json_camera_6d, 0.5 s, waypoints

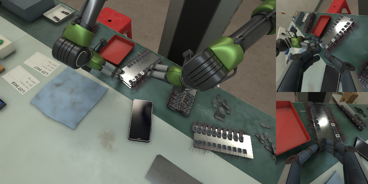R -86 -83 754, 65 28 70, 54 49 -69, 21, tips 0 -19 145, 12 19 147, -12 19 147. L 53 -58 641, -64 -15 75, 68 34 65, 7, tips 0 13 146, 12 -11 146, -12 -12 146. Camera 621, 9 -54 -84
{"right": {"position": [-0.086, -0.083, 0.754], "rotation": [0.539, -0.826, -0.165, 0.535, 0.487, -0.690], "gripper": 0.021, "thumb": [0.000, -0.019, 0.145], "index": [0.012, 0.019, 0.147], "middle": [-0.012, 0.019, 0.147]}, "left": {"position": [0.053, -0.058, 0.641], "rotation": [0.355, -0.928, 0.113, 0.681, 0.339, 0.649], "gripper": 0.007, "thumb": [0.000, 0.013, 0.146], "index": [0.012, -0.011, 0.146], "middle": [-0.012, -0.012, 0.146]}}

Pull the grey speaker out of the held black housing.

{"right": {"position": [-0.083, -0.087, 0.748], "rotation": [0.586, -0.797, -0.145, 0.535, 0.515, -0.670], "gripper": 0.021, "thumb": [0.000, -0.019, 0.146], "index": [0.012, 0.019, 0.146], "middle": [-0.012, 0.018, 0.147]}, "left": {"position": [0.054, -0.058, 0.641], "rotation": [0.355, -0.928, 0.114, 0.680, 0.340, 0.649], "gripper": 0.007, "thumb": [0.000, 0.013, 0.146], "index": [0.012, -0.012, 0.146], "middle": [-0.012, -0.011, 0.146]}}
